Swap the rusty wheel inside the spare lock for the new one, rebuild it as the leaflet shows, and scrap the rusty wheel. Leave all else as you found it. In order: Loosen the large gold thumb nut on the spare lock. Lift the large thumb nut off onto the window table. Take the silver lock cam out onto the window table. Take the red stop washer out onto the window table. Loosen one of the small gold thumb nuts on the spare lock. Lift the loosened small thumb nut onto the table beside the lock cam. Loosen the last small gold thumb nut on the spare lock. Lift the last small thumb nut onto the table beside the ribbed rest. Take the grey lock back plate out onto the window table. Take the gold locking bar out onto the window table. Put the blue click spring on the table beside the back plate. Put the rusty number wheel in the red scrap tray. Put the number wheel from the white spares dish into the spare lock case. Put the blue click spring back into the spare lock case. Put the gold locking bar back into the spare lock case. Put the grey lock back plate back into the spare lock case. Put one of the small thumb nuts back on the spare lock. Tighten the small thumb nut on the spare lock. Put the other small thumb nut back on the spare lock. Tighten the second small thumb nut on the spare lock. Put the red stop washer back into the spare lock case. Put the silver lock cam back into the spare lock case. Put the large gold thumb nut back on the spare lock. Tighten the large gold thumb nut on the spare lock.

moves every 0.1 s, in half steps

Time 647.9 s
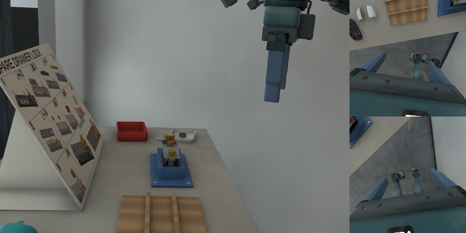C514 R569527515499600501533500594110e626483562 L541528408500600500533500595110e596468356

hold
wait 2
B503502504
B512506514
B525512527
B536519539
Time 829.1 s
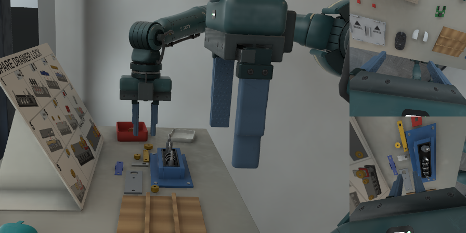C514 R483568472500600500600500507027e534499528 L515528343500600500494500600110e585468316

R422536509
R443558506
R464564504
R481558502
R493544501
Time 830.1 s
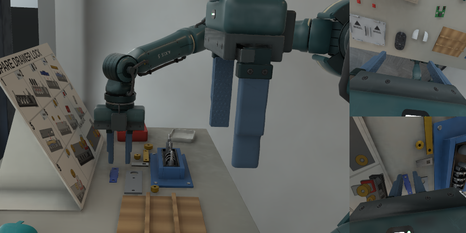C514 R472585473500600500600500507027e529511518 L515528343500600500494500600110e585468316

hold
R501498494500500500497
R498496488
R497494477
R496496470
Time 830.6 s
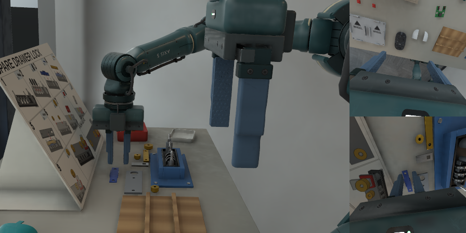C514 R471584470500600500600500507024e528510516 L515528343500600500494500600110e585468316

R496500467
R496504467
R497504474
R499504486
R498502494
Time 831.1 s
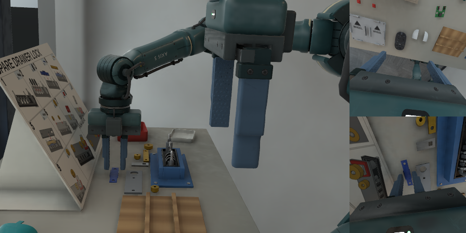C514 R470585463500600500600500507024e526511510 L515528343500600500494500600110e585468316

hold
hold
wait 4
R500506500
R500514500
R502518499
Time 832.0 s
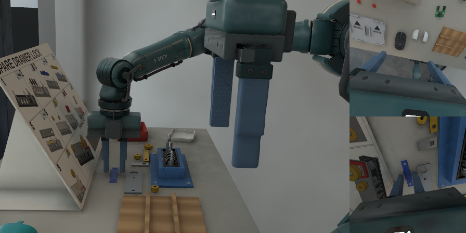C514 R470587463500600500600500507024e526512509 L515528343500600500494500600110e585468316

R500516500
hold
R500502500
hold
hold
R500500500500498500497
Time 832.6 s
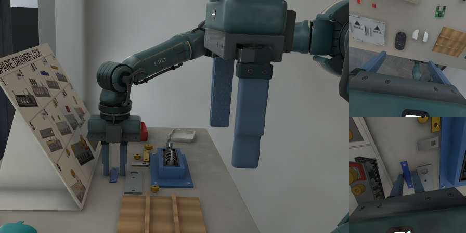C514 R470588463500600500600500507024e526513509 L515528343500600500494500600110e585468316

hold
R500500500500500500497
R500500500500500500497
R500500500500500500497
R500500500500500500497
hold
R500500500500500500497
hold
R500492500
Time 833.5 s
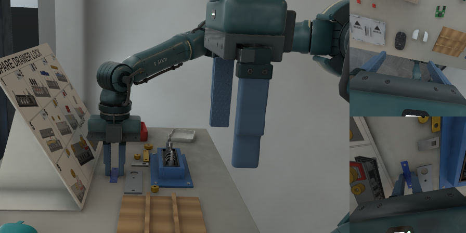C514 R470588463500600500600500508018e526513509 L515528343500600500494500600110e585468316

R500482500
R500466500
R501454502
R507436502
R518426503
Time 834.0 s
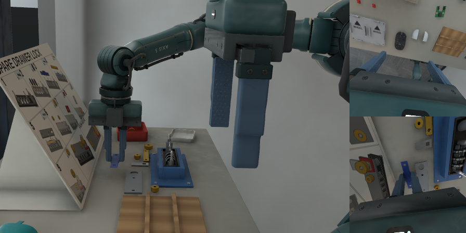C514 R471578463500600500600500507018e527508511 L515528343500600500494500600110e585468316

R544434510e516454544
R571452517e525458562
R587474521e530472568
R592492520e533480566
R583502519e529492554
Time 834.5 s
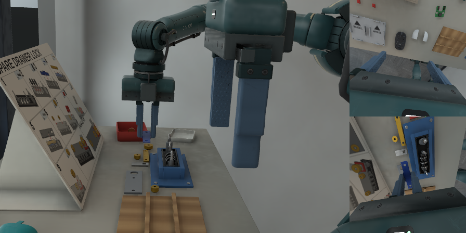C514 R490566468499600500600501508018e534498527 L515528343500600500494500600110e585468316

R571508517e524498542
R550514511499502498500
R531518506
R514516504
R504512502502500499500
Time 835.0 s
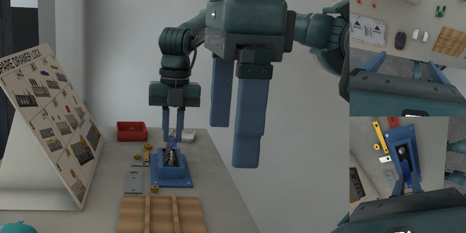C514 R502570470500600499600500507018e538499534 L515528343500600500494500600110e585468316

R500506500
hold
hold
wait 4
R497506500
R497510500
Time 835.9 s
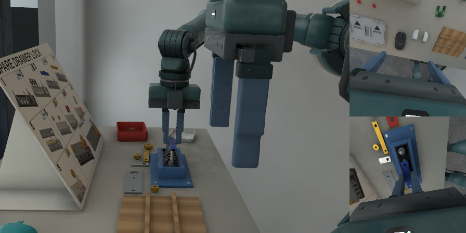C514 R501571470500600500600500507018e537499534 L515528343500600500494500600110e585468316

R498512501
R498514501
R500518500
R500522500
R500520500
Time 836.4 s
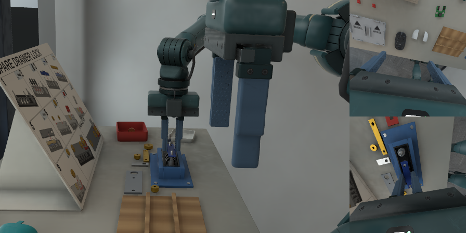C514 R501576470500600500600500507018e537502533 L515528343500600500494500600110e585468316

R500516500
hold
R500504500
hold
hold
R500500500500500500509
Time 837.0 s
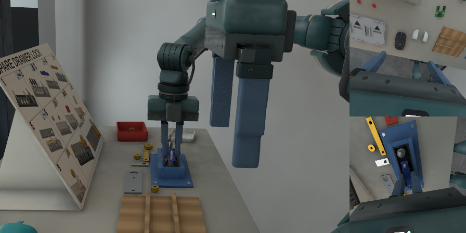C514 R501578470500600500600500507018e537503533 L515528343500600500494500600110e585468316

hold
hold
R500498500
R500494500
R500488500
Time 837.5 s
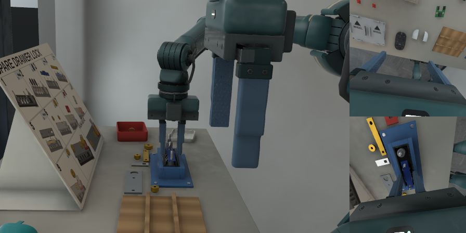C514 R501577470500600500600500507027e537502533 L515528343500600500494500600110e585468316

R500476500
R498466501
R491460518
R482462538
R468474562
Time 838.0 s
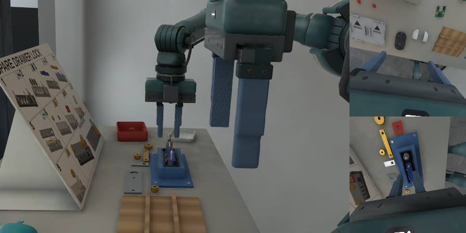C514 R498567476500600500600500507027e539499536 L515528343500600500494500600110e585468316

R458490581
R454504592500498500500e528502534
R456518591
R461540576
R472560557
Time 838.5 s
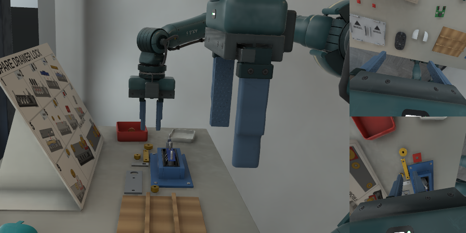C514 R487573499500600500600500508027e545502544 L515528343500600500494500600110e585469316

R482564535
R491556518
R498540507
R501526502
R500512500
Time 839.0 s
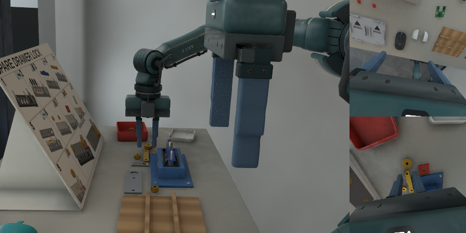C514 R486584502500600500600500508027e544507544 L515528343500600500494500600110e585468316

hold
hold
R500506500
R500514500
R500518500
R499514498
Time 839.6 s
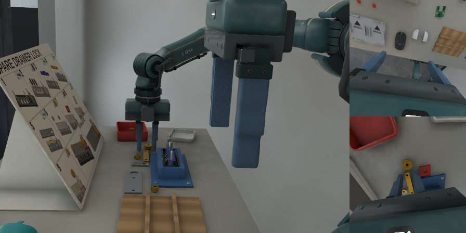C514 R486587502500600500600500507027e544509543 L515528343500600500494500600110e585468316

R499508498
hold
hold
hold
R500500500500500500494
hold
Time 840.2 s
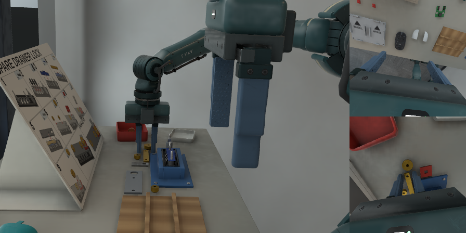C514 R485588502500600500600500508021e544509543 L515528343500600500494500600110e585468316

hold
R500500500500500500494
hold
R500500500500500500495
hold
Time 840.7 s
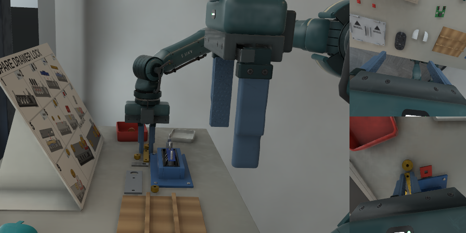C514 R485588502500600500600500507013e544509543 L515528343500600500494500600110e585468316

hold
R500496500500500500495
R500488500
R500476500
R500462500
R502446499
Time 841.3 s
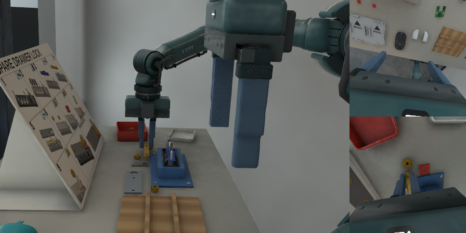C514 R485583502500600500600500508013e544507544 L515528343500600500494500600110e585468316

R505432493e507466505
R513430479
R528440456
R540458439
R547478428
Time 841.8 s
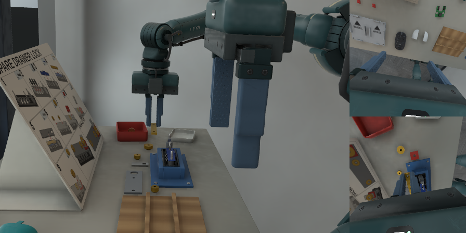C514 R491567494500600500600500507013e545500544 L515528343500600500494500600110e585468316

R545496429
R539506440
R529512453
R519516469
R512516483499502498500
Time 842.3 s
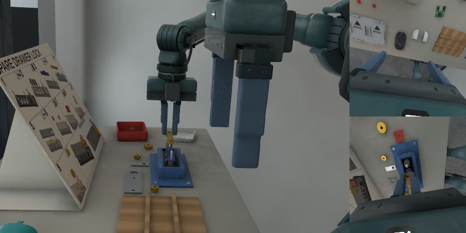C514 R500569479500600500600500507013e542500540 L515528343500600500494500600110e585468316

R505514493
R502508499
hold
hold
R498500501
hold
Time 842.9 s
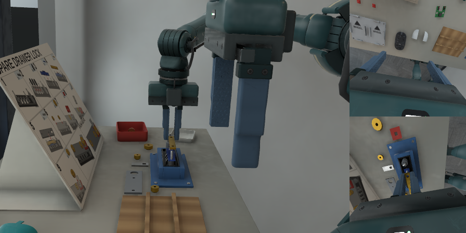C514 R501571478500600500600500506013e541501539 L515528343500600500494500600110e585468316

hold
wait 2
R499504498501498502500
R499508498
R499510498e499498498
R500512500e500498500
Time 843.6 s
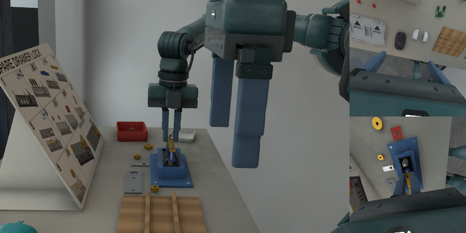C514 R501572478500600500600500507013e541501539 L515528343500600500494500600110e585468316

R500516500e497504497
R500520500e497506497
R500520500
R500514500
R500508500
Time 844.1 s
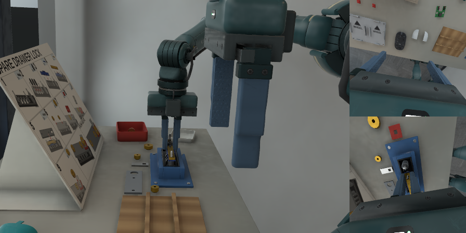C514 R501577478500600500600500507013e540502538 L515528343500600500494500600110e585469316

hold
hold
R500502500500500500533
hold
hold
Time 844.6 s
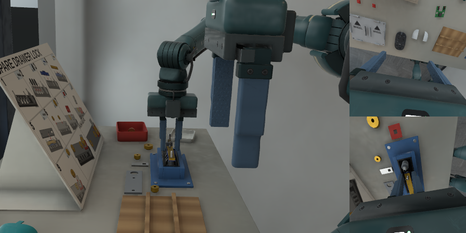C514 R501577478500600500600500507022e540502538 L515528343500600500494500600110e585469316

hold
hold
hold
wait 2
R500496500
R500492500
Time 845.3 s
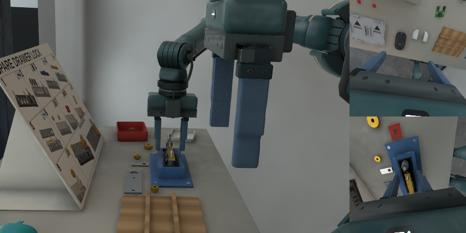C514 R501577478500600500600500507046e540502538 L515528343500600500494500600110e585469316

R500484500
R500472500
R495464494
R485462481
R470468460
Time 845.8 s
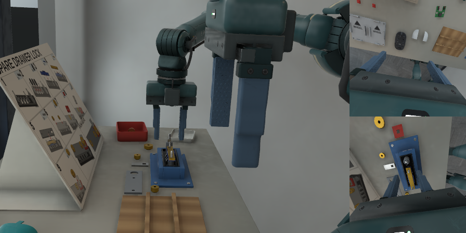C514 R499569476499600500600501507046e540499537 L515528343500600500494500600110e585469316

R455482442
R446498431
R445516426
R451536434
R463556452
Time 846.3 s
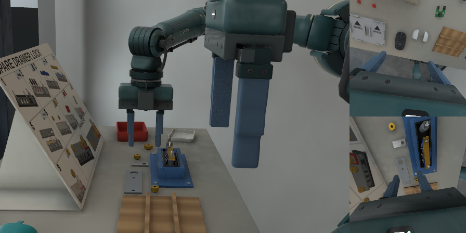C514 R486571458500600501600500507046e529502517 L515528343500600500494500600110e585468316

R477564472
R487558487498500501500
R495544494
R499530498
R500518500
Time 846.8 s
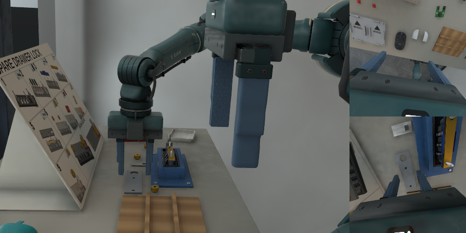C514 R482583454500600500600500507046e527509511 L515528343500600500494500600110e585469316

hold
hold
hold
R500506500500500500496
R500514500
R500518500
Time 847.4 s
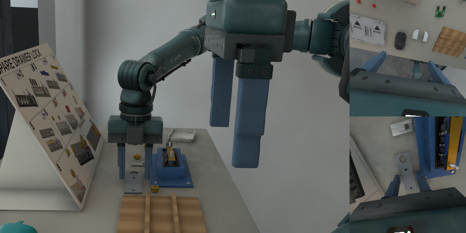C514 R482586454500600500600500507042e527510511 L515528343500600500494500600110e585469316

R500516500
hold
R500502500
hold
hold
R500500500500500500494
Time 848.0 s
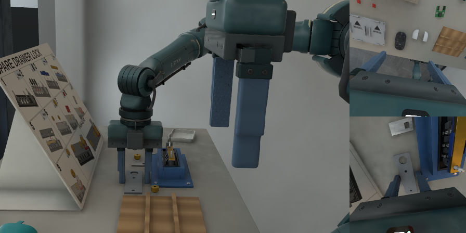C514 R482588454500600500600500507042e527512511 L515528343500600500494500600110e585469316

hold
R500500500500500500494
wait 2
R500500500500500500494
R500496500
R500488500
R500476500
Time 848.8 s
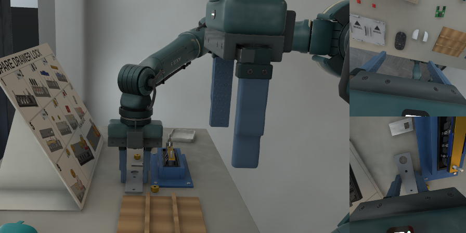C514 R482587454500600500600500507035e527511511 L515528343500600500494500600110e585469316

R500462500e501476504
R501448502e501466504
R504434505
R516432516
R531434534
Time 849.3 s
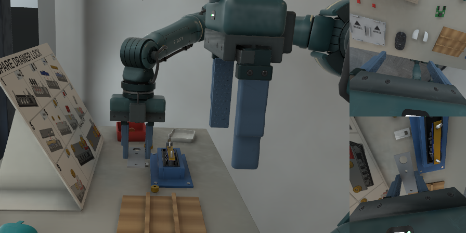C514 R484573456499600500600501507035e528502515 L515528343500600500494500600110e585468316

R546452550
R555474558
R555492558
R550500552
R539504541
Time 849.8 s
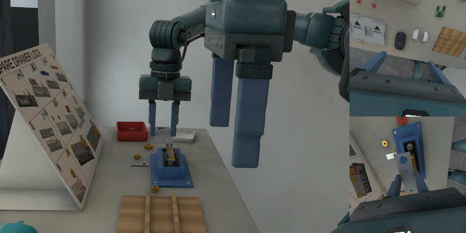C514 R497566470499600500600501507035e537498533 L515528343500600500494500600110e585468316

R527508527
R516512516
R505512506
R500508500
hold
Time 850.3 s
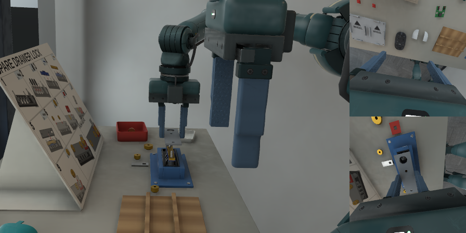C514 R501569474500600500600500507035e540499537 L515528343500600500494500600110e585468316

hold
hold
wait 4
R498506501
R498512501
R498516501
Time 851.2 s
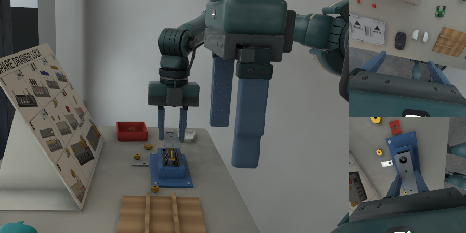C514 R501570474500600500600500507035e539500537 L515528343500600500494500600110e585468316

R498518501
R500518500
R500518500
R500516500
R500514500
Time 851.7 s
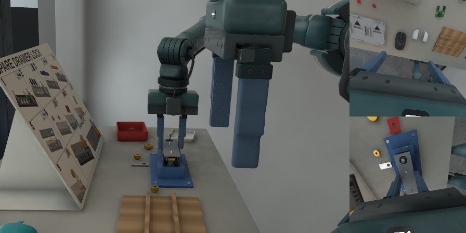C514 R501575474500600500600500507035e539502536 L515528343500600500494500600110e585468316

hold
R500502500
hold
hold
R500502500500502500510
R500502500500502500508e498490494
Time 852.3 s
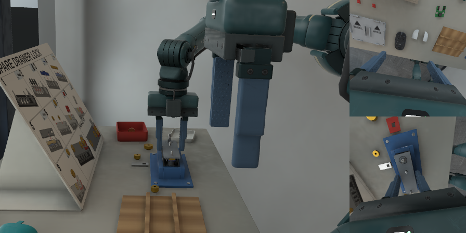C514 R501576474500600500600500507045e539503536 L515528343500600500494500600110e585468316

Re498490494
hold
R502494499
R500490500
R500478500
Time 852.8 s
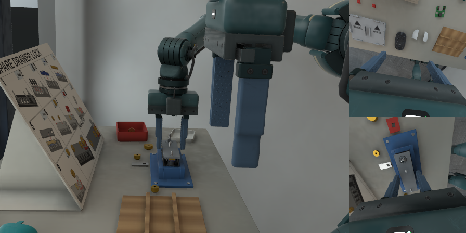C514 R501575474500600500600500506043e539501536 L515528343500600500494500600110e585469316

R500466500500502500500
R497462487500506500500
R491470464502506499500
R485480440502504499500
R482490422500506500500
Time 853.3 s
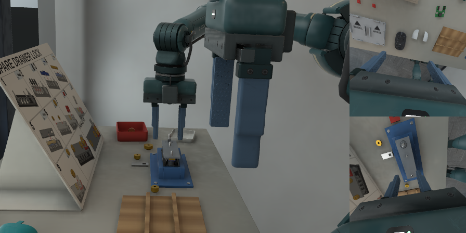C514 R499567465500600500600500502043e536498530 L515528343500600500494500600110e585469316

R480504413500506500500
R480520413500506500500
R483538426498506501500
R487554446498506501500
R493558467
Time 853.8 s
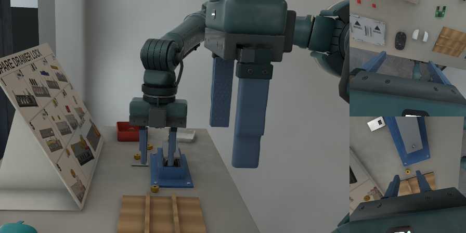C514 R494576445500600500600500496043e527502511 L515528343500600500494500600110e585469316

R497552484500504500500
R498540494498506501500
R499526498498506501500
R502516499500504500500
hold
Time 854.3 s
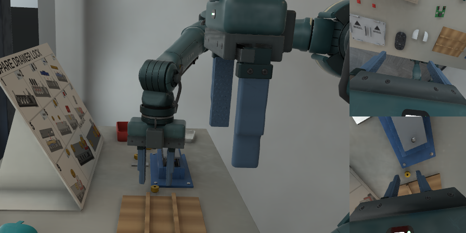C514 R494584444500600500600500492043e526508508 L515528343500600500494500600110e585469316

hold
hold
R498506501
R498512501
R500516500
R500516500
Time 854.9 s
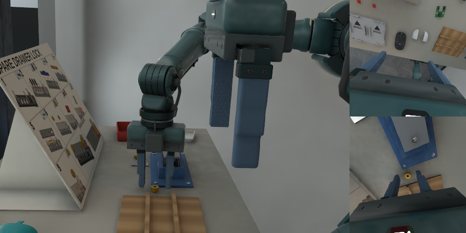C514 R494586444500600500600500492043e526509508 L515528343500600500494500600110e585469316

R500510500
hold
hold
R500500500500500500494
hold
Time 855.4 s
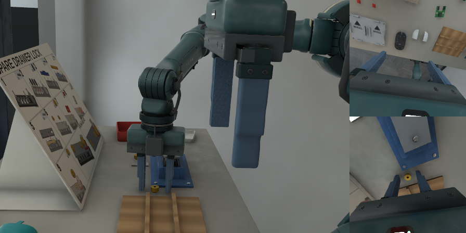C514 R494588444500600500600500492043e526510507 L515528343500600500494500600110e585469316

R500500500500500500494
hold
R500500500500500500494
hold
R500500500500500500494
